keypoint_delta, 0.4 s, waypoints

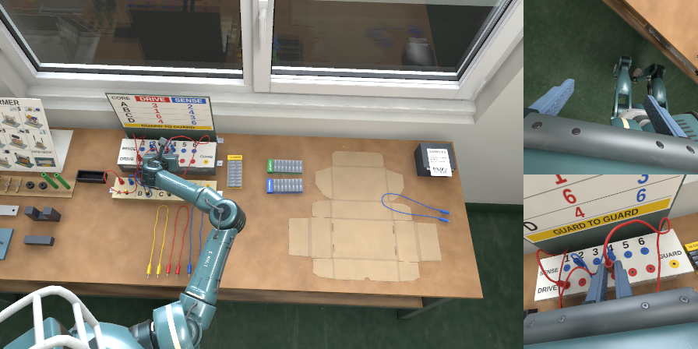R -317 1286 725, 3 67 74, 100 0 -4, 13. L -709 1080 109, 0 100 0, 94 0 34, 110. Base. Camera 2196, 1 89 45, 100 -1 0

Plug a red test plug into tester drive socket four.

R501531505513501500488501500 L500500500 B500500500
